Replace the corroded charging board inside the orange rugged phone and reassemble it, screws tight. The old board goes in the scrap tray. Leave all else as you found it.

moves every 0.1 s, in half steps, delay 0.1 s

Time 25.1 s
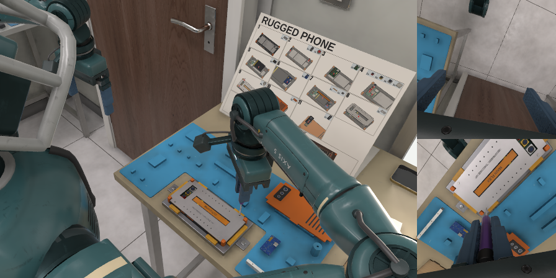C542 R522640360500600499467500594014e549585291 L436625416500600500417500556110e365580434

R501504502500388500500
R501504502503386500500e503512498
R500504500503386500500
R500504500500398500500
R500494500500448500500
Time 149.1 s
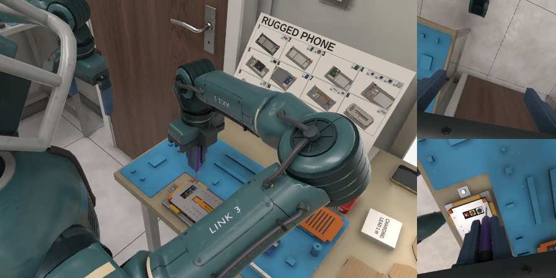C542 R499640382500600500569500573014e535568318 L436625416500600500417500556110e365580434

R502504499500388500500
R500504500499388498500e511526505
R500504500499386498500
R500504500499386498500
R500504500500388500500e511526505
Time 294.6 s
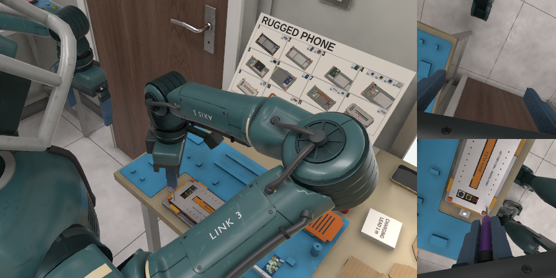C542 R487639369500600500494500400014e535565314 L435631413500600498415501553110e364581434

R500498500500392500500
R500500500500392500500
R500500500500392500500e512526506
R500500500500390500500
R500500500500390500500
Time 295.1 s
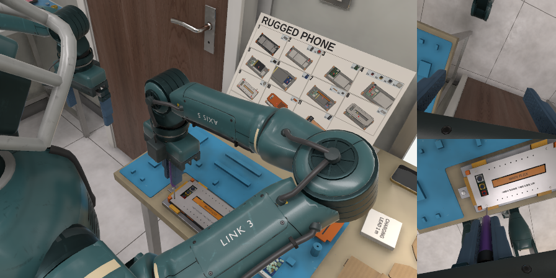C542 R487638369500600500569500427014e539573316 L435630413500600499415501553110e364581434

R500502500500390500500
R500500500500390500500
R500500500499390498500e505520506
R500500500500390500500
R500500500500390500500
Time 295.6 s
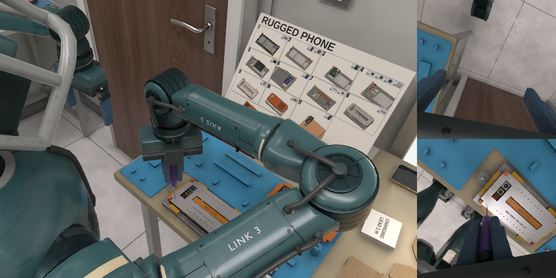C542 R487638369500600500596500529014e541580317 L435630413500600498415501553110e364581434

R500500500500390500500
R500500500500390500500e502516506
R500500500500390500500
R500498500500392500500
R500500500499390498500
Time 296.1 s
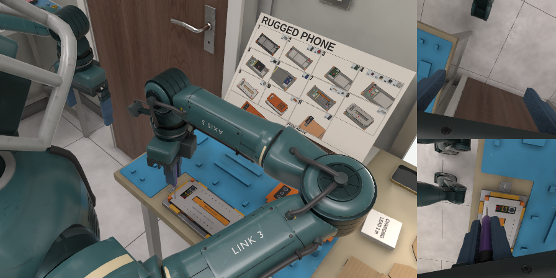C542 R487638369500600500527500596014e542586319 L435630413500600499415501553110e364581434

R501500502499390498500
R500500500500390500500
R500500500498388501500e502520506
R500500500500388500500
R498502501499390498500
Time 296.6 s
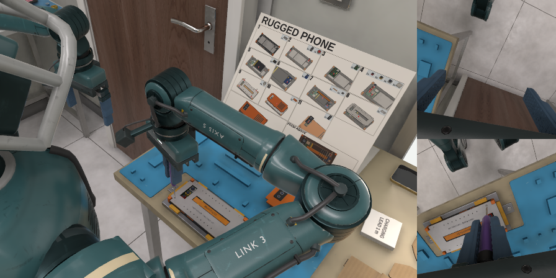C542 R487637369500600500433500574014e543592321 L435630413500600499415501553110e364581434

R500502500499388498500e499512506
R500502500500390500500
R500500500500392500500
R500502500500396500500
R500502500500434500500
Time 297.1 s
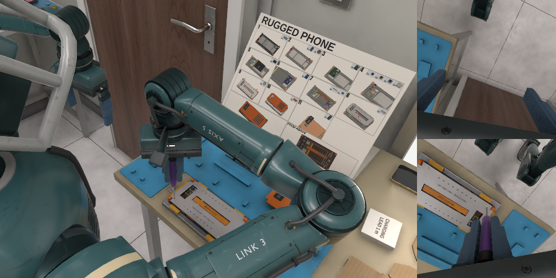C542 R487638369500600500401500483014e543596322 L435630413500600498415501553110e364581434

R500500500500476500500
hold
hold
R500508500500510500500
R502514499500520500500
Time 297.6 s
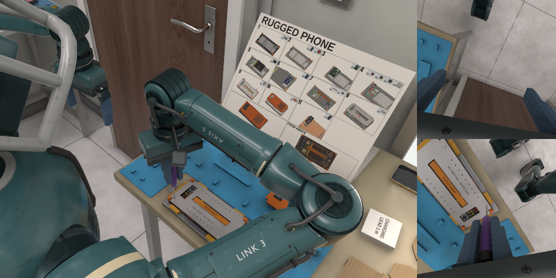C542 R487638370500600500411500455014e543598323 L435630413500600498415501553110e364581434

R502514499500516500500
R502508499500514500500
R500504500500546500500
R500504500500586500500
R500504500500608500500e499480496
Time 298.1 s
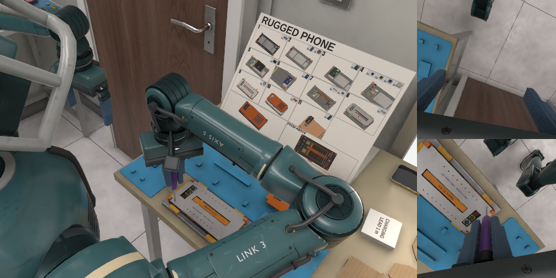C542 R487640369500600500405500469014e543599322 L435630413500600499415501553110e364581434

R500504500500614500500
R500504500500614500500
R500504500500614500500
R500504500500612500500
R500504500500612500500
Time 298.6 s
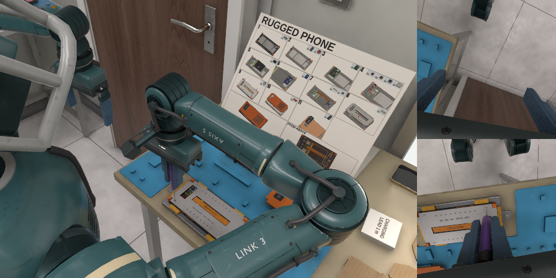C542 R487640369500600499428500569014e543594321 L435630413500600498415501553110e364581434

R500504500500612500500e500478493
R500504500502612499500
R500504500502614499500
R500504500500614500500
R500504500500612500500
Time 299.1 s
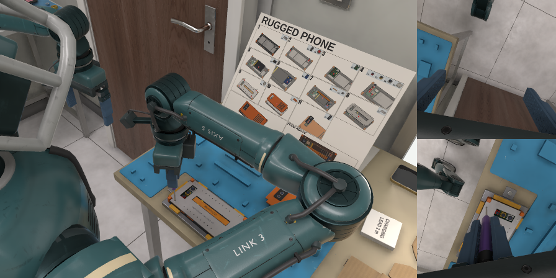C542 R487640369500600500511500599014e543589320 L435630413500600499415501553110e364581434

R500504500500614500500
R500504500500614500500e497476492
R502504499500614500500
R502504499500614500500
R502504499500612500500
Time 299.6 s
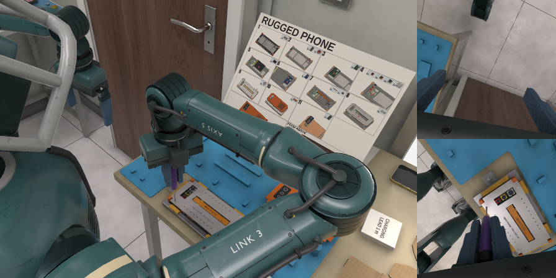C542 R487640369500600500594501533014e542584318 L435630413500600498415501553110e364581434

R499504498500612500500
R499504498499614498500e490472497
R500504500499614498500
R500506500500614500500
R502506499500612500500
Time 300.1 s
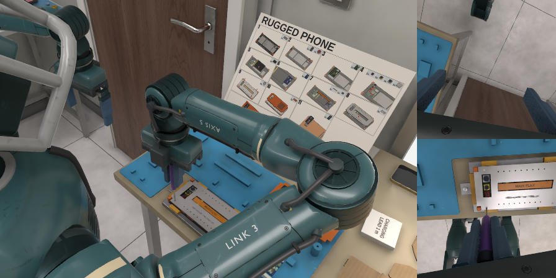C542 R487640369500600500577500437014e540578317 L435630413500600498415501553110e364581434

R500506497500612500500e488472497
R499506498500614500500
R499504498500602500500
R500494500498552501500
R500484500497492500500
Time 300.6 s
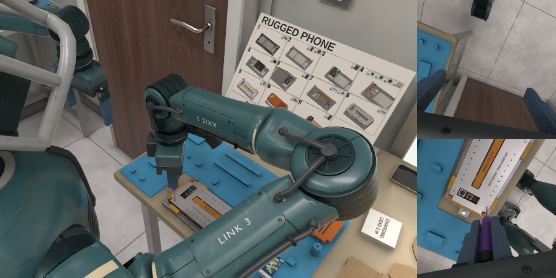C542 R487640369500600500490500400014e537571315 L435630413500600499415501553110e364581434

R500484500499438498500
R499492498500404500500
R500500500500390500500e512524503
R500502500500388500500
R500500500500386500500
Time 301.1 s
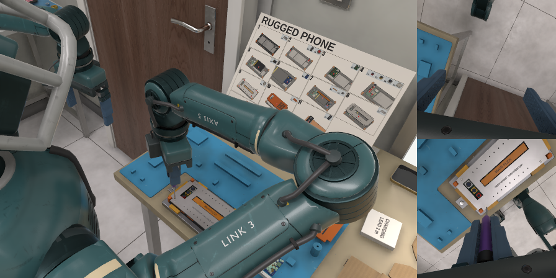C542 R487638369500600500543500410014e539574316 L435630413500600498415501553110e364581434

R500500500500386500500
R500500500500386500500
R500500500500386500500
R500500500500386500500e505520504
R500500500500386500500
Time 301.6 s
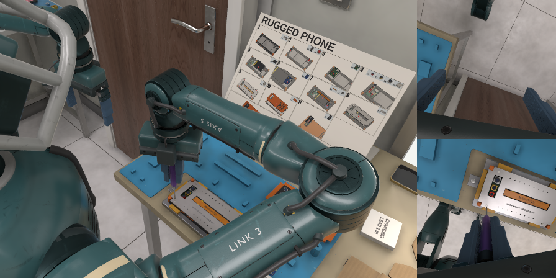C542 R487638369500600500600500492014e542582318 L435630413500600498415501553110e364581434

R501500502500386500500
R501500502499386498500
R500500500499386498500
R500500500500386500500e502520506
R500500500498386501500
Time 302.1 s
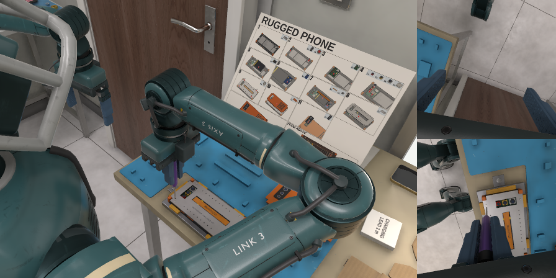C542 R487638369500600500557500582014e543588319 L435630413500600498415501553110e364581434

R500500500500386500500
R500500500500384500500
R500500500500384500500e501516504
R500502500499386498500
R500502500499384498500
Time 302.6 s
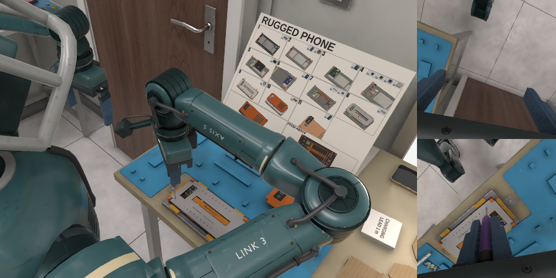C542 R487638369500600500458500591014e543593321 L435630413500600498415501553110e364581434

R499502498500384500500
R500500500500394500500e500506503
R500500500500432500500
R500500500499474498500
Re500492497
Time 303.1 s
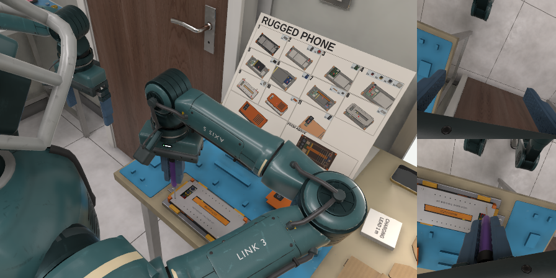C542 R487638369500600500403500523014e543596322 L435630413500600499415501553110e364581434

R500500500500500500500
hold
R500500500
R500506500500494500500
R500512500500490500500
